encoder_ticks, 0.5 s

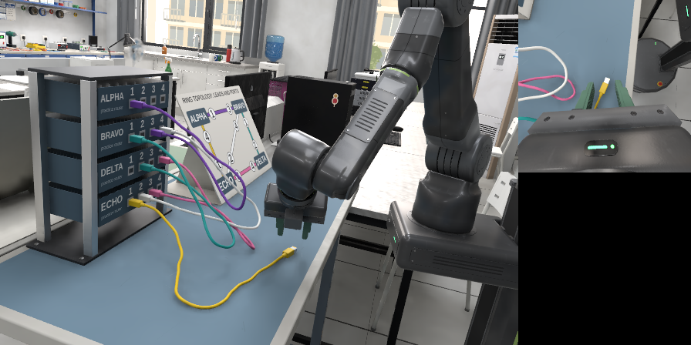R joints -56 50 86 -20 74 154, 413 278 60, 1 -57 -82, -100 -4 2, 38. Torso joints 480. Camera 374 1061 414, 15 -94 -29, -98 -18 11
1416,2621,3021,1822,2895,3796,38,480

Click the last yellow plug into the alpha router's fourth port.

1423,2641,3009,1830,2893,3823,38,480
